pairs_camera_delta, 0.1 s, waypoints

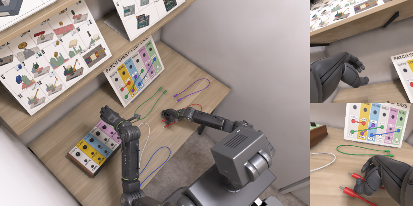R 60 105 1539, -47 63 62, -48 -77 42, 12, tips 14 22 90, 15 57 91, 5 37 62, -8 34 56, -18 33 50. L -215 36 1197, -23 -19 95, 78 55 30, 22, tips 13 -22 104, 18 -57 105, 3 -57 105, -10 -57 102, -23 -59 92. Base. Camera 2187, 6 -51 -86

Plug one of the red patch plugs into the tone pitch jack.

R: position x=-5 y=+1 z=+3 rotation rx=+0.1 ry=+0.1 rz=+0.1 grip=-1 thumb thumb_x=+0 thumb_y=-1 thumb_z=+0 middle middle_x=+0 middle_y=-1 middle_z=+0 ring ring_x=+0 ring_y=+0 ring_z=+0 little little_x=+0 little_y=+0 little_z=+0 | L: position x=+1 y=+1 z=-1 grip=+1 thumb thumb_x=+0 thumb_y=+0 thumb_z=+0 index index_x=+0 index_y=+0 index_z=+0 middle middle_x=+0 middle_y=+0 middle_z=+0 ring ring_x=+0 ring_y=+0 ring_z=+0 little little_x=+0 little_y=+0 little_z=+0
